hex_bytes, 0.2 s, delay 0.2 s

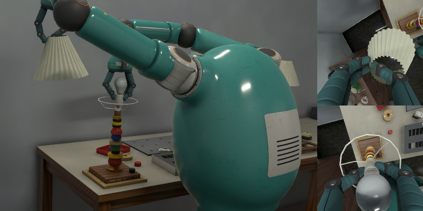R -122 296 1615, -1 100 0, 91 1 41, 19, tips 0 -18 144, 12 18 146, -12 19 146. L -336 99 1445, -21 98 -3, 97 21 9, 0, tips 0 8 145, 12 -6 147, -12 -6 147. Base. Camera 601, 1 19 98, 100 -7 0

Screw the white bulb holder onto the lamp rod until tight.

8008007D7800800800F68800800800800800800800800800800800800800800800FFF800800800800800800800800800800800800
